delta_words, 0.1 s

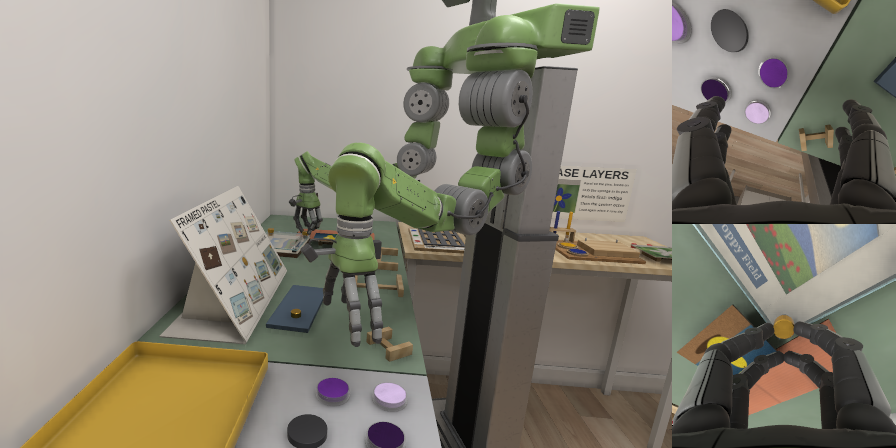R -89 428 1526, 5 100 6, -78 0 63, 20, tips 18 -17 146, 18 18 146, -18 7 143, -18 -7 143. L 37 339 657, 0 100 0, -32 0 95, 126, tips 18 74 147, 18 -74 147, -18 -74 147, -18 74 147. Base. Camera 478, 1 26 97, 100 -4 0

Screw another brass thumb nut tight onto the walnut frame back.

R right 4 near 4 cw 20 close 15t500505499i500493498m500499500r500501500 L right 0 B500500500
